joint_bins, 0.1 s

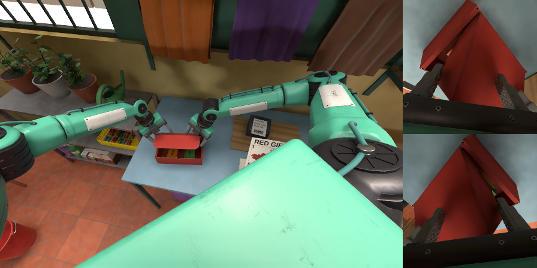R joints 63 58 -93 111 67 -52 125, 518 -232 145, 18 29 -94, -90 -35 -28, 84. L joints 81 3 -113 65 112 -56 56, 601 -98 146, -18 -29 -94, 8 -96 28, 85. Torso joints 810. Base. Head -30 54. Camera 119 -38 791, 51 -29 -81, -50 -87 0

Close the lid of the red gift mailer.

126 127 127 127 126 129 129 195 128 127 124 127 131 131 126 195 128 128 128 128 128 128
